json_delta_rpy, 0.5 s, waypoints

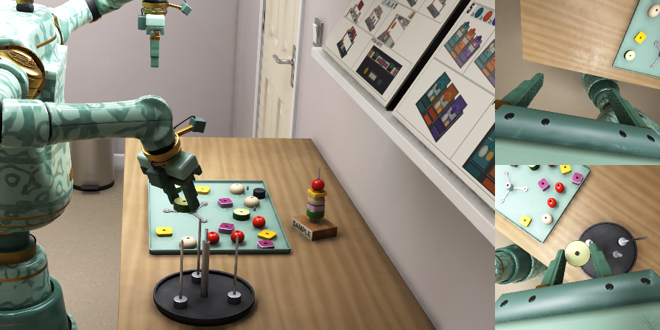R 395 -379 184, 32 33 -89, 72 -69 0, 40. L 348 342 302, 0 0 -100, 0 -100 0, 110. Base. Camera 312 -1795 771, 13 93 -34, 99 -12 5

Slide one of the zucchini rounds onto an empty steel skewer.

{"right": {"position": {"x": -9.8, "y": -95.3, "z": -1.4}, "rotation": {"roll": -0.2, "pitch": 0.2, "yaw": 0.0}, "grip": 0.28}, "left": {"position": {"x": 0.4, "y": 0.4, "z": -0.2}, "rotation": {"roll": 0.1, "pitch": 0.0, "yaw": 0.0}}, "base": {"forward": 0.1, "left": 0.0, "turn_left": -0.1}}
